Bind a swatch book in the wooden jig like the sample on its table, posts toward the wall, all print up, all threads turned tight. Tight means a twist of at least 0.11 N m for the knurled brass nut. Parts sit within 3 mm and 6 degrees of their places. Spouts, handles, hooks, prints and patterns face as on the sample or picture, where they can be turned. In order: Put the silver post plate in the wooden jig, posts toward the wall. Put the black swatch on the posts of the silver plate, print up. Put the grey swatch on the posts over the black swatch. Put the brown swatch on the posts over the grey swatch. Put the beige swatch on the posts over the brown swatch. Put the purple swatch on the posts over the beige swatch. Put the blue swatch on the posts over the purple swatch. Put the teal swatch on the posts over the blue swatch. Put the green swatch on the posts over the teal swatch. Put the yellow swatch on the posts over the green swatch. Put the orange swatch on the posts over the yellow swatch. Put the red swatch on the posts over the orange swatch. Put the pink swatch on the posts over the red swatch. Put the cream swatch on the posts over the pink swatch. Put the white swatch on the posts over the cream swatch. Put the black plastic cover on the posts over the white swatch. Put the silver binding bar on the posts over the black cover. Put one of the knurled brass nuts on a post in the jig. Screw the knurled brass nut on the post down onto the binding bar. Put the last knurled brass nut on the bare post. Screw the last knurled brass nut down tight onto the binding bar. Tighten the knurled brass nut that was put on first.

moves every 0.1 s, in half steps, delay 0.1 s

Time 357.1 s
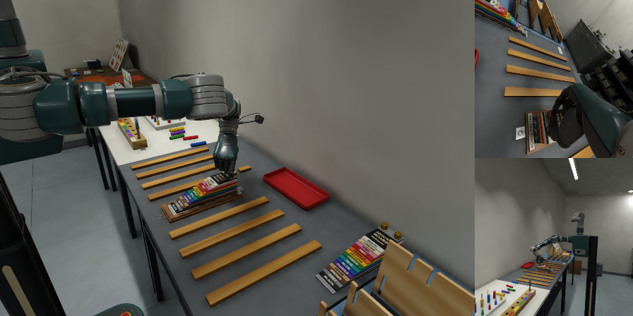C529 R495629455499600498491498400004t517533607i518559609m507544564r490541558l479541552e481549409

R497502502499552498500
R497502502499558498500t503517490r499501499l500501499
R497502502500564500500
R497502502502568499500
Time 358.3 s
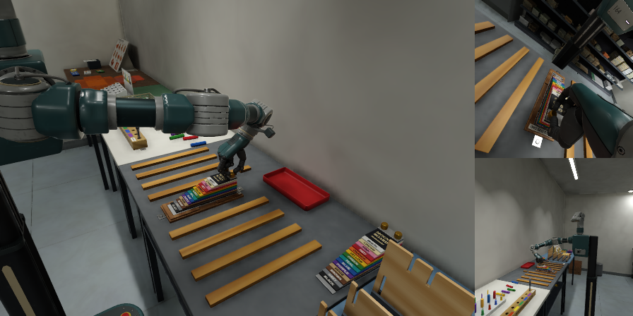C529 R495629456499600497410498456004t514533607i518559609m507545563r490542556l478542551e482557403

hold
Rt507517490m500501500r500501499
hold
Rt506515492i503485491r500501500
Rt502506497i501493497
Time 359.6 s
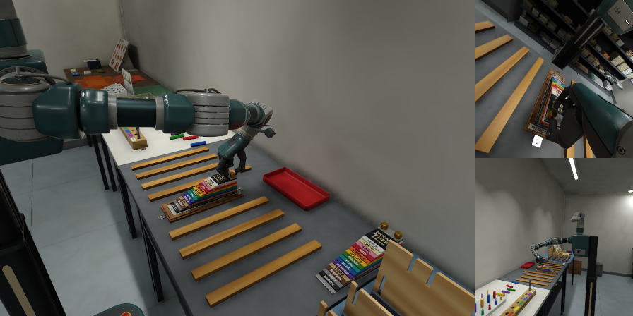C529 R495629456499600497410498456012t515528607i517566608m507544566r490541557l478542552e482557403

Rt502500500m500500506l501499503
Rr500500502l501498503
Rm499501503l501499503
Rr500500502
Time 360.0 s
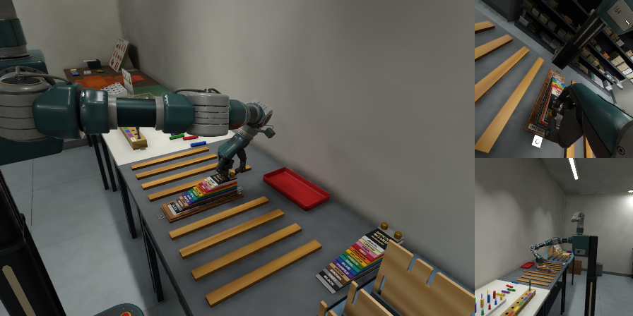C529 R495629456499600497410498456012t517528607i517566608m507543573r490541561l478540556e482557403

Rr500500502
R497498499500498500500i500499500r500500502l500500501
R496500501502470499500r500500502l500500501
R496500501503432501500
R494500502500406500500
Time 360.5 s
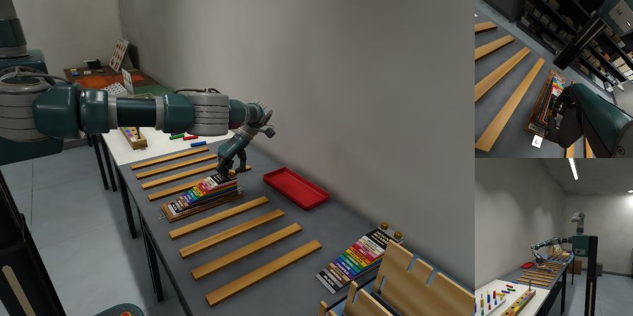C529 R495629456499600498413499450012t517528607i517566608m506544574r490541565l479539559e482556404

R496498501498402501500
R496498498500402500500
R498498497500404500500
R498498497500432500500
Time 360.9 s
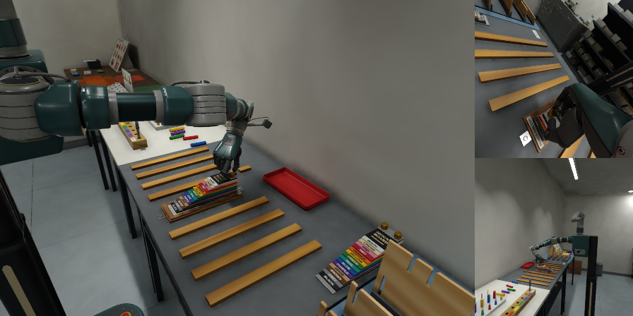C529 R494630456499600498463498407012t517528607i517566608m506544574r490541565l479539560e481553409

R497498499498470501500
hold
R497500502
hold
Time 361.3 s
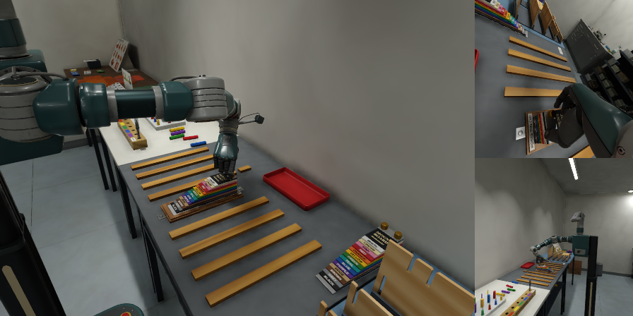C529 R495629455499600498493498400012t517528607i517566608m506544574r490541565l479539560e481550409

Rt501505500i501495500
hold
Ri500494500
Ri501494500
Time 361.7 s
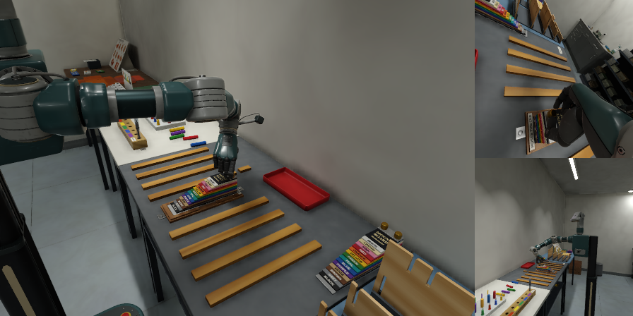C529 R495630455499600498492498400009t518530607i518564608m506544574r490541565l479539560e481551409

Rt500501500i501494500
Rt499497499i500499499
Rt500503497i501495496m500500499l500500499
Rt501510494i502489492m501500497r500500497l501500498
Rt502516492i503484490l501500497
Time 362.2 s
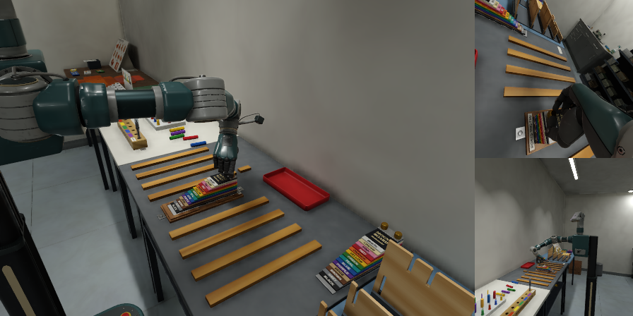C529 R495630455499600498492498400005t518532606i519559608m506544574r490541565l479539559e481551409

Rm500500497r500500497
Rt502516491i504482489m500500497r500500497l501500497
Ri503482489m500500497
Rm500500497r500500497l500500498
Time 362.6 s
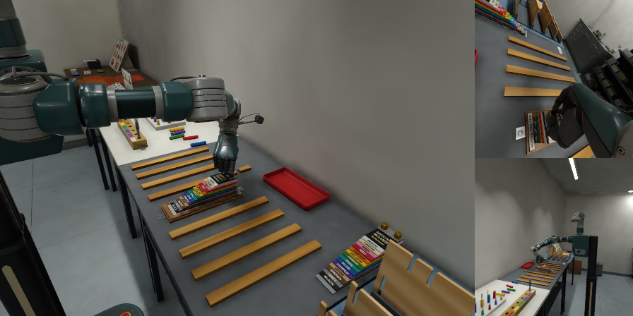C529 R495629455499600498492498400004t518533606i518559609m506544569r490541561l479539556e481550409

Rm500500497r500501497l500500498
hold
Rm500500497r500501497l500501498
hold
R498500501500506500500
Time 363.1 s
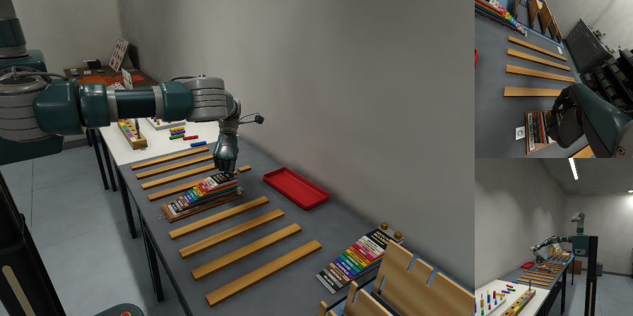C529 R495629455499600498492498400004t518533607i519559609m506544566r490541558l479539553e481550409

R498500501500524500500m500501498r499501499l500501499
R498500501499542498500
R497500502499554498500
R497500502499560498500
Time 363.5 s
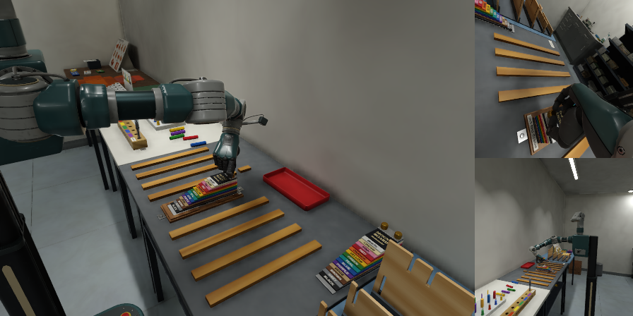C529 R495629455500600498473498404004t516533607i519559609m506545563r490542556l478541551e480552409

R497500502502564499500
R497500502502568499500
R497500502502570499500
R498500501500568500500
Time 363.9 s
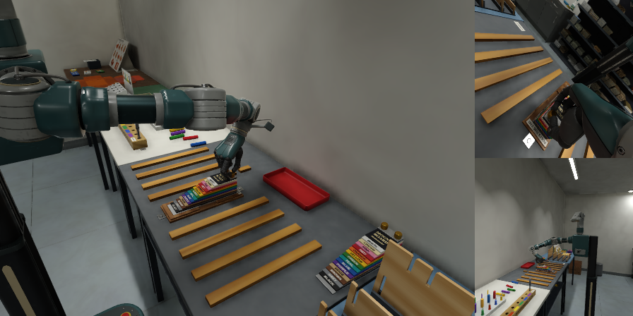C529 R495629456500600498438498422004t515533607i519559609m506545563r490542556l478541551e481555408

R498500501499560498500
R498500501499546498500
R498500501500524500500
hold
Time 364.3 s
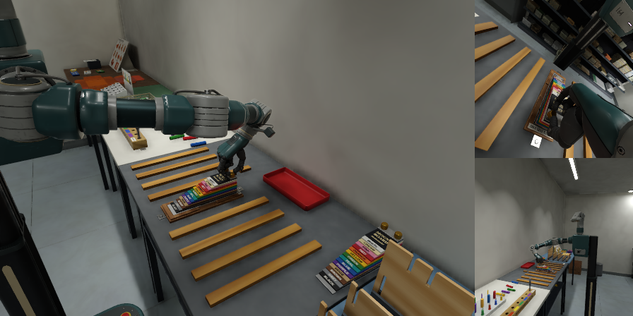C529 R495629456500600498412499453004t515533607i519559609m506545563r490542556l478541551e482557403

hold
Rt504510495i502488494l500501500
Rt501502499i500498499l500501500
Rt499499500i499501500l500499500
Rt499498500i499502500l500499500
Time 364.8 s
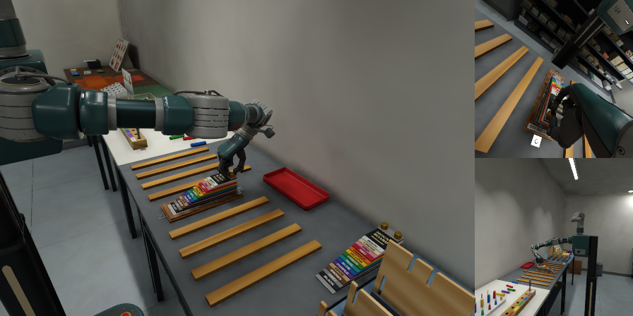C529 R494629456499600498410498456004t516533607i521559609m506545563r489542556l478542551e482558403

Rt499497500i499503500
Rt500497500i500503500
Rt501496500i499506500m500499503r500499502l501500502
Rt502498500i499504499m500499506r500499504l501499504
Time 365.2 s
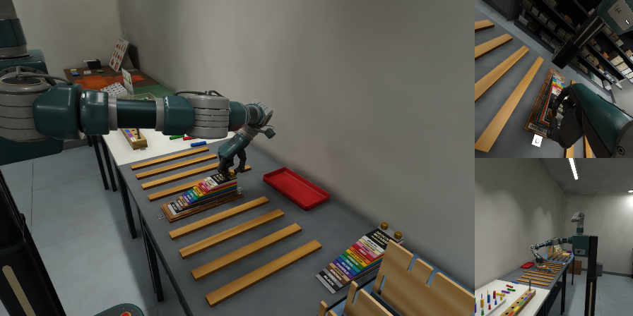C529 R495630456499600498410498456008t515530607i519562609m506545563r489542556l477541551e482558403

Rm500500507r501497505l501499503
Rm500500506r500499506l501499505
Rt501500500m500500505
Rm500499504r500501503l501500504
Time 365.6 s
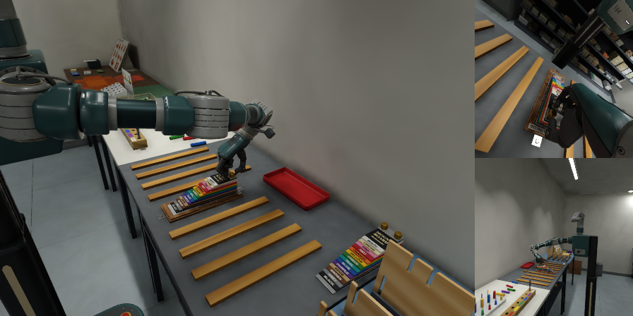C529 R495630456499600498410498456012t516528607i518566608m506544570r490540562l478539555e482558403

Rr500500502
Rr500500502
hold
R497500499500486500500
R496500498500450500500
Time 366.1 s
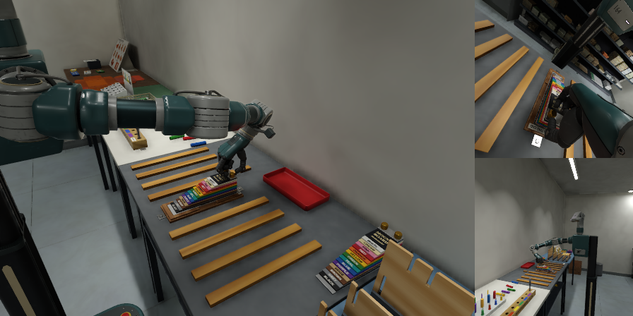C529 R495629456499600498410498456011t517528607i518566608m506543574r490540566l479539559e482558403

R494498499500418500500e488482539
R494498502500402500500
R496498501500400500500
R496498498500402500500
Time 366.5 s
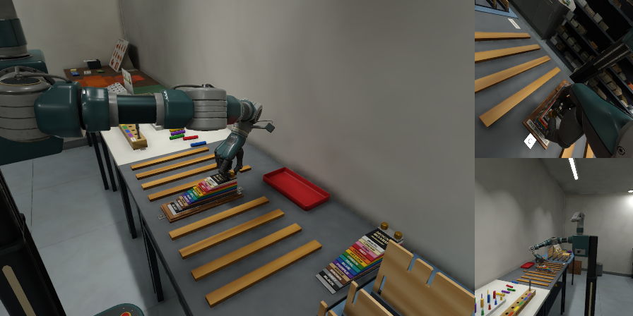C529 R495630456500600498440498420011t517528607i518566608m506543574r490540566l479539559e481555408

R498498497498416501500
R497498499498452501500
R498500501500484500500
hold
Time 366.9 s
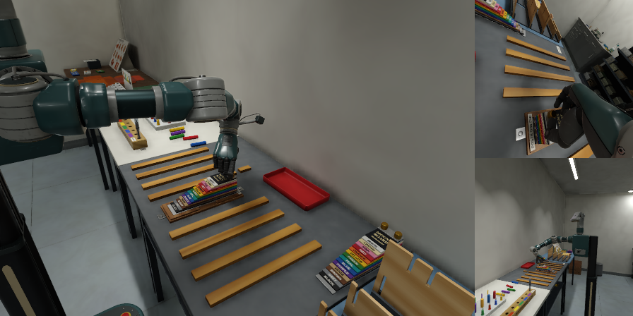C529 R495630455499600498490498401011t517528607i518566608m506543574r490540566l479539559e481550409

R497500499
Rt501502500i500498500
R496498501t500505500i500495500
Rt500505500i500495500
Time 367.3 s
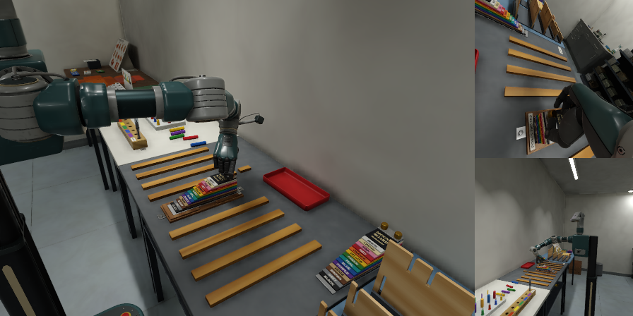C529 R495630455500600498492498400010t517529607i518565608m506543574r490540566l479539559e481550409

Ri500495500
Ri500495500
Rt500496500i501495500
Rt500499499i500498499
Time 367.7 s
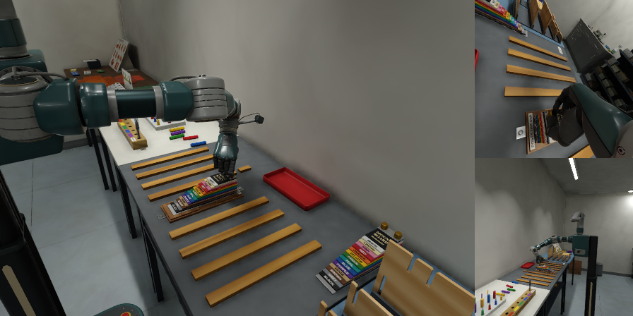C529 R495629455500600498492498400004t517533607i518560609m506543574r490540566l479539559e481550409

Rt501508495i502491494m500500498r500500498l500500498
Rt502516492i503485490m500500497r500500497l500500497
Rt502519490i504482488m500500497
Rt502518490m500500497r500500497l501501497
Rt502520489i504480487m500500497r500500497
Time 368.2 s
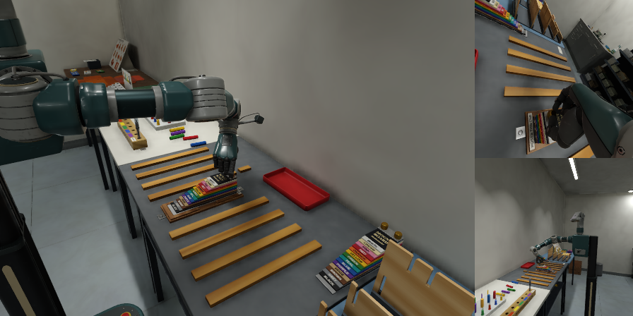C529 R495629455500600498492498400004t518532606i519559608m507543572r490540564l479539557e481550409

Ri504480486m500500497l501501498
Rm500500497r500500497l500500498
hold
Rm500500497r500501497l500500498
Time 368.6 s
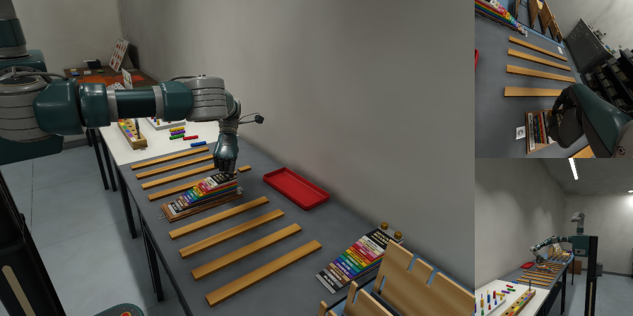C529 R495629455500600498492498400003t517533607i518559609m507543568r490540561l479540555e481550409

hold
hold
R497500499500516500500m500501498r500501498l500501499
R497500499500534500500
R497500502500550500500
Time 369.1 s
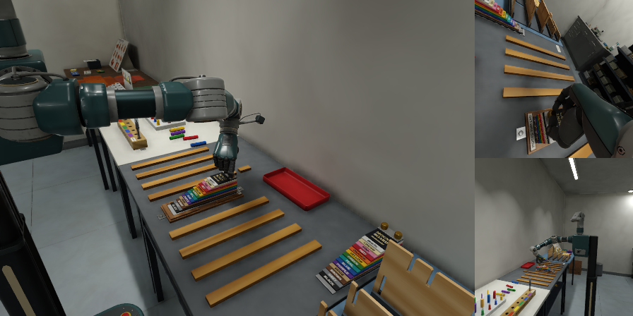C529 R495629455499600499485498401004t517533607i519559609m507544564r490542557l478541552e481551409

R496500501499556498500m500501499r499502499l500501499
R496500501499562498500
R497500502500566500500
R497500502500556500500
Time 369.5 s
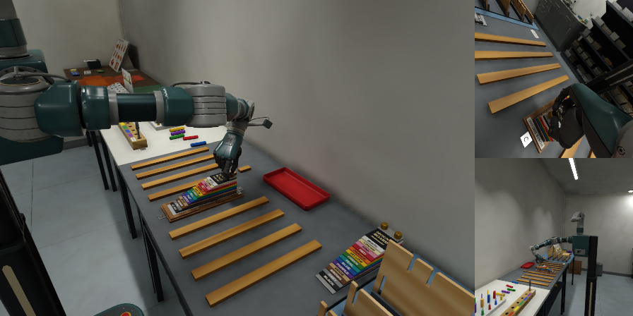C529 R495629456500600498453498412004t513533607i519559609m507545563r490543556l478542551e481554409

R497502502500538500500t509519488
R497502502500526500500
R497500502500524500500
R497500502500524500500
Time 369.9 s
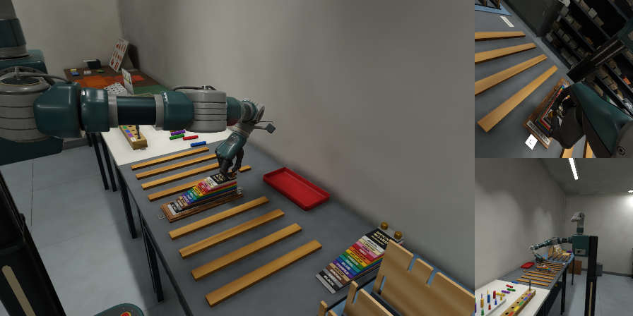C529 R495629456499600498427498432004t512533607i519559609m507545562r489543556l478542551e481556407

R497500499500492500500
R497500499
hold
Rt509520488
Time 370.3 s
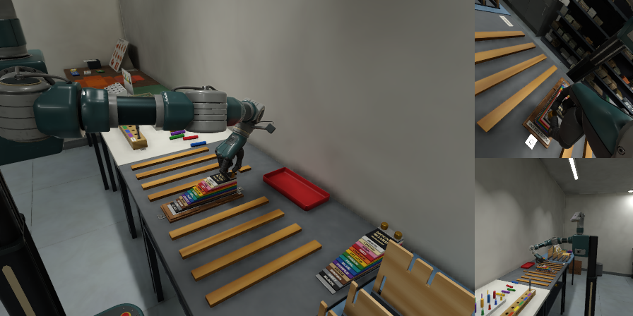C529 R495629456499600498428498430004t513533607i519559609m507545562r489543556l478542551e481556407

hold
Rt505511495i501489494
Rt499500500i500499500
Rt500499500i500501500
Rt500498500i500502500
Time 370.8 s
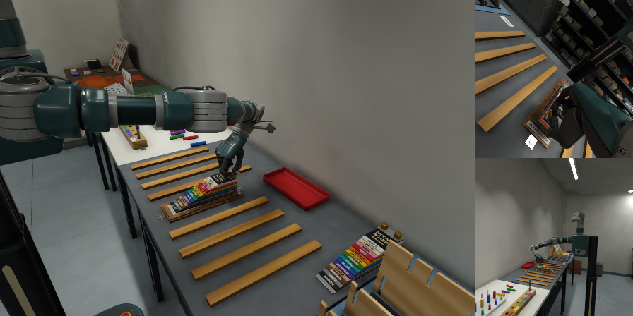C529 R495629456499600498428498430004t513533607i519559609m507545562r489543556l478542551e481556407

Rt500497501i500503500
Rt501495500i500506500m500499502r500499502l500499501
Rt502497499i499505499m500499507r500498504l501498503
Rt503498499m500499508r501496505l501498506
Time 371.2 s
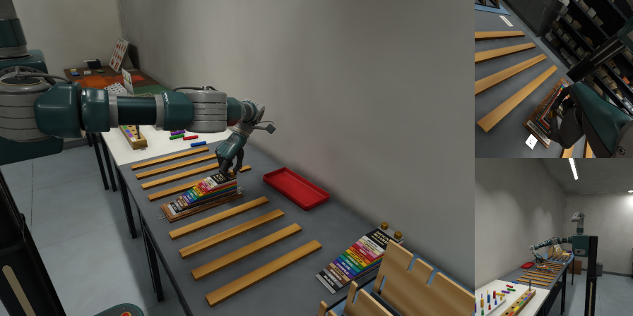C529 R495629456499600498428498431010t514529607i519564609m507544564r490543557l478542551e481556407

Rt503500500m500499507r500498506l501499504
Rm500500505r500499503
Rr500500502l500500502
Rm500500502r500500502
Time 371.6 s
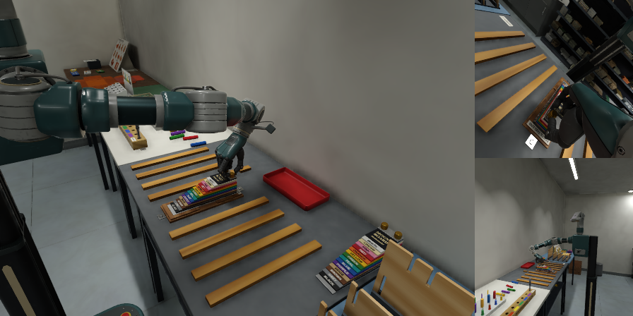C529 R495629456499600498428498431011t517528607i518566608m507543572r490540562l478540556e481556407

hold
Rr500500502l500500502
Rr500500502
R496498501500478500500l501500501
R497498499500438500500l501499501
R496498501500408500500
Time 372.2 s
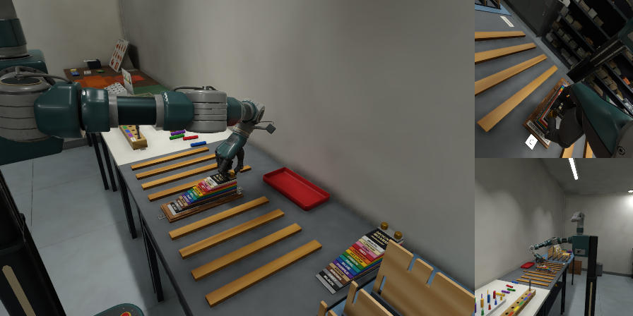C529 R495629456499600498429498430011t517528607i518566608m507543574r490540565l478540559e481556407

R497498499500398500500
R496498498500418500500
R499498498500456500500
hold
